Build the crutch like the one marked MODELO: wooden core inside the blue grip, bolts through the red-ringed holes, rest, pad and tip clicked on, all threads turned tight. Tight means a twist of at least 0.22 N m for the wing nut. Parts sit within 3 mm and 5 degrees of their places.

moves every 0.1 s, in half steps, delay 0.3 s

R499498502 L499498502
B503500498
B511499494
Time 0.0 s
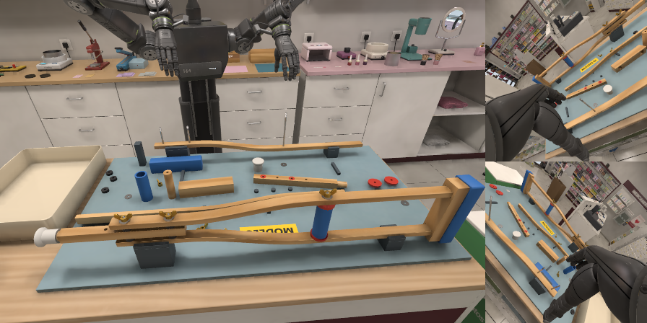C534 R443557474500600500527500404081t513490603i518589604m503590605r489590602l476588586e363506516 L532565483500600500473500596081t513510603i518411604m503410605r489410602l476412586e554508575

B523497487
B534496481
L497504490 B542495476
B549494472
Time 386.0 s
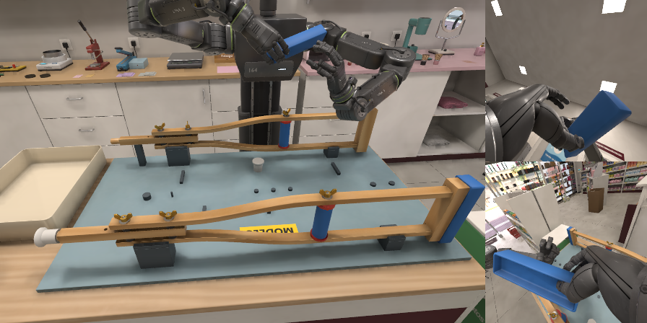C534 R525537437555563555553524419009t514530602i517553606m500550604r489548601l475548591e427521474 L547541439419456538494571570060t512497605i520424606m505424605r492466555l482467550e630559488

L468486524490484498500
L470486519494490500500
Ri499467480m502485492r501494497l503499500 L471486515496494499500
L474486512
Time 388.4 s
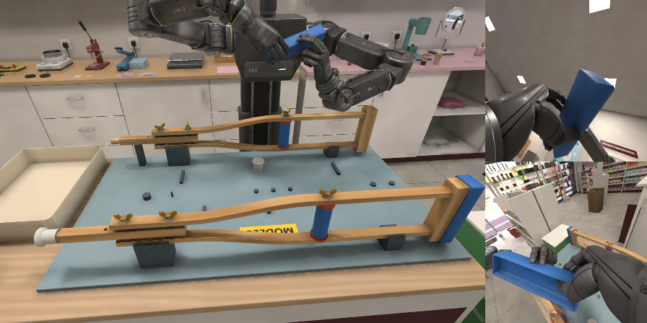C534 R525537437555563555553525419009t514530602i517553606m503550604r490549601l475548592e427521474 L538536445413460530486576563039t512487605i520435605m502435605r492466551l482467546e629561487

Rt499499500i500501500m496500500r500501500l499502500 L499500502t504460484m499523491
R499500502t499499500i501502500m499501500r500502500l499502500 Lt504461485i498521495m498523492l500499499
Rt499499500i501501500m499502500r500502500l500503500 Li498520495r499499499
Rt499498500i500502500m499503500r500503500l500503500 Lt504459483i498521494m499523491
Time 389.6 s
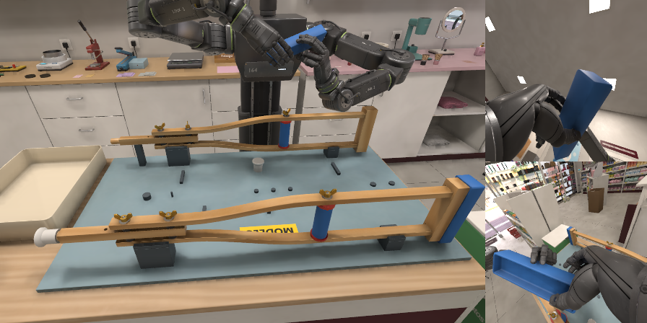C534 R525537437555563555553524419052t513507604i518572606m502571605r490570602l476573592e427521474 L537536445413460530486576564039t513488604i520435605m503436605r491464547l482465543e629561487

R497496501l500503499
R494492498
R486484491
R479474482
R473468475
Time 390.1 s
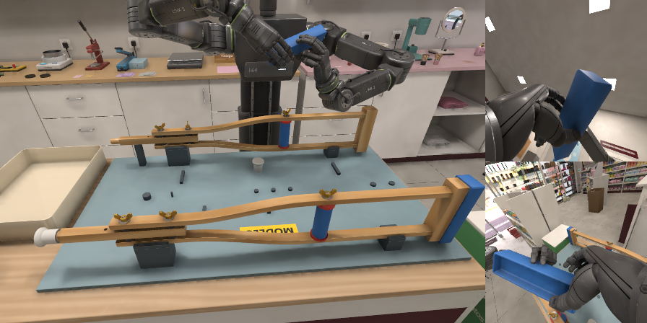C534 R525537437555563555553525419054t512506604i518573606m503573605r490573602l477573592e427521474 L537536445413460530486576564039t513488604i519435605m503436605r491464547l482465543e629561487

R472464473 Lt504455480
R476472478
R485482488
hold
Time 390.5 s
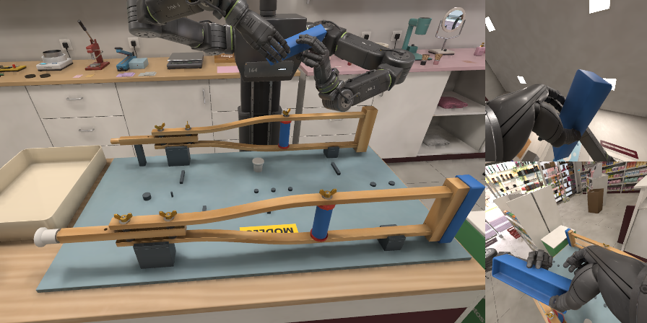C534 R521533433555563555553524419054t512506604i518573606m503573605r490573602l477573592e427520474 L537536445413460530486576564039t513488604i519435605m503436605r491464547l482465543e629561487

hold
hold
L518486509504498495500t503455481m502525490
R497498501t500502500i500499499m500498500r500498500l499500499 L539474514510496489500
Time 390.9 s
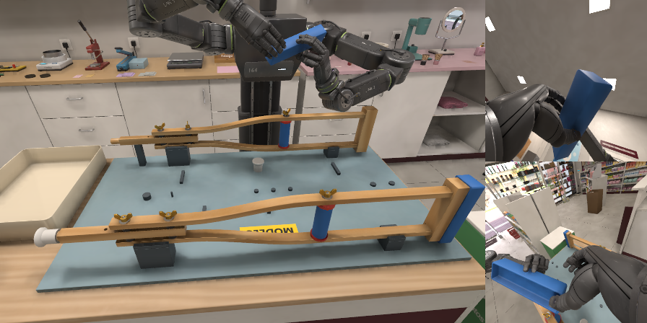C534 R519530431555563555553525419054t512506604i518573606m503573605r490573602l477573592e428520474 L537536445413460530486576564039t512488604i519435605m503436605r491464547l482465543e629561487

R488488491t500506500i500499500m500499500 L567470520518492479500
R477482481498496499500t501519499i499492500m500495500 L588478526525490473500t505456482i498521494m498524491
R471506481491486501500t500501500i500499500m500499500l500499500 L604488529529488468500t507459484i497519495m497523491
R471542485484476503500t500495500l500502499 L610492532529488466500t508462487i497518496m497522492
R473574492478466503500e495538490 L612494532529486466500t508463488i497516496
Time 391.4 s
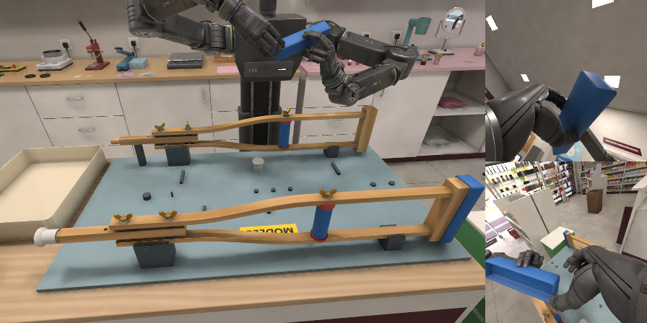C534 R518530430555563555553525419052t513508604i518572605m503572605r490572602l477571593e428520473 L542533446411463526489573567039t509487604i521437605m508435605r491464547l482465543e635557493

R472588494476462502500 L610494532530486464500t508464488m498521492
R472594496474460501500 L610494532532486465500m498521493
R471596498473460503500 L610494532532486465500t506462487i498518495m498521492
R471596498473460503500 L611494530532486465500t507451476i497525492m499527488
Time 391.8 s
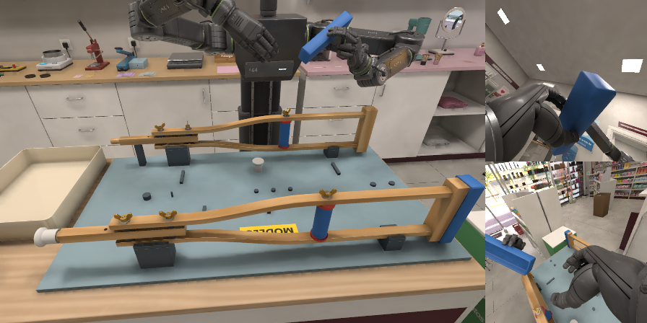C534 R513534427548567556562519424049t513509604i518570605m503570605r490571602l478569593e428524472 L561532450403478514497562578040t509488604i521436605m506435606r491464547l482465543e649549516

R471598498473460503500e498542493 L611494530532486465500t507449474i497527491m499529487
R473596499473460503500 L611494528532486465500t507448473
R473594499473462503500 L609494529531486467500t508448473
R475584499478466503500e503528497 L597496525528488470500e491476554
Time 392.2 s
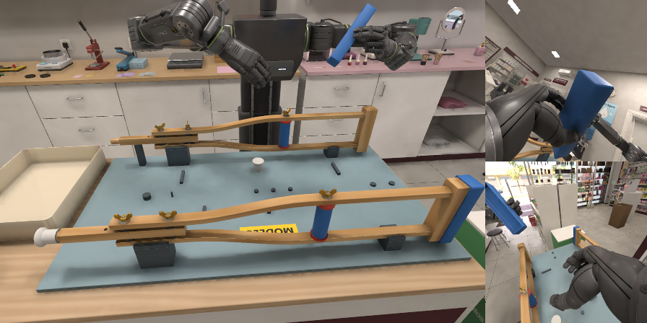C534 R508551426534577555578510438050t513508604i518571605m503571605r490571602l478569593e426532471 L579532454400498503502547588039t512488604i520436605m506436605r491464547l482465543e653545541

R477572500480470503500e504530495 L581496523525490473500t509452478i498523493m495526489e489448543
R480564501482472502500e504528495 L572496520522492474500t508457483i498520495m495524491e486426531
R481564499482472502500e504530495 L575496521523492472500t507462487i498517496m495521492e481404529
R478570501482472502500 L587498523526490469500t506465489i497515497m496520493e474396525
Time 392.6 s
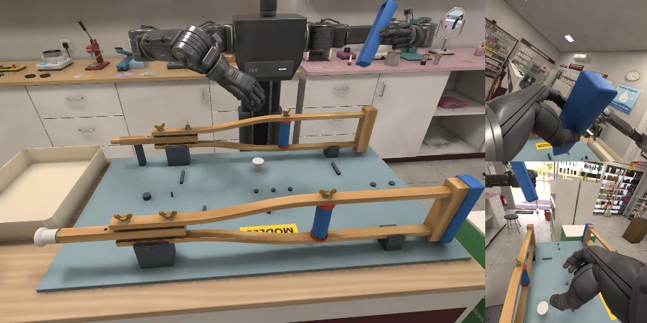C534 R503567425521585549590503457050t513508604i518571605m503571605r490571602l478569593e426539470 L599532458402518496501530595039t511488604i520437605m510436605r491464547l482465543e652544555

R479564499482474502500 L588522526526490469500t504466490i498515497m498518494e470398517
R483554500484478503500 L581554523525490471500t503465489i498516496e471410504
R489532500 L558592517518492479500t503455481i498522494m500523491e479434492
R495516502 L535620510t504448473i498527491m500527488e495472483
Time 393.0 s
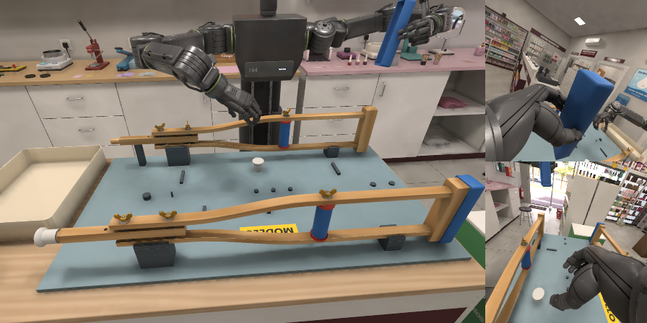C534 R500579425512590543596500472050t513508604i518571605m503571605r490571602l478569593e426544469 L613532462406534494500516599040t515488605i520436605m505436605r491464547l482465543e649529561

R497504501498498499500 L517636506505498493500t504446471i498530490m500530487e509510480
L509642505504498495500m498530486e519536477
L507642505i495528490m496531486
L507640505503498497500t507448474i495525492m499529487
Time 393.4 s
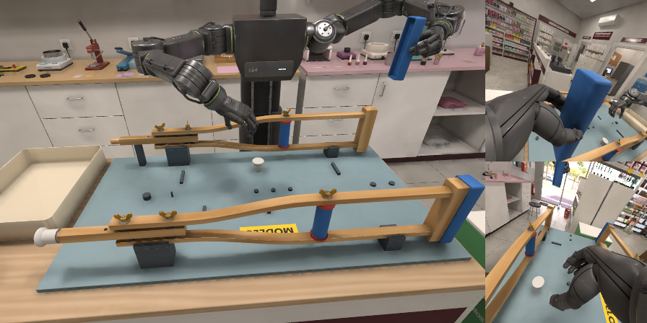C534 R498586424507593537598500482050t513508604i518571605m503571605r490571602l478569593e427546469 L625546464412547494496505600039t515488605i520436605m506436605r491464547l482465543e645517561

L505640504501498496500t506454481i496521494m499525490r500499499
L505640504502500494500t505461487i497517496m497522492
L505640504502500494500t505469492i496512497m496518494
L505636504504500495500t505474494i497510498m498515495
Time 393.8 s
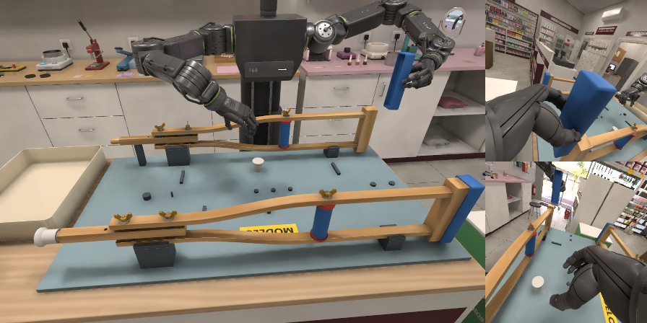C534 R498586424507593537598500482050t513508604i518571605m503571605r490571602l478569593e427547469 L627570465412548494495503600039t512489605i522437605m508437606r491464547l482465543e648524557

L502622505503498497500t504475495m498514496
L501602504503498497500t502469492i499514497m499517495
L486566503t503455482i498522494m500523491r500500501
L468536501t505445470i498528490m500529486
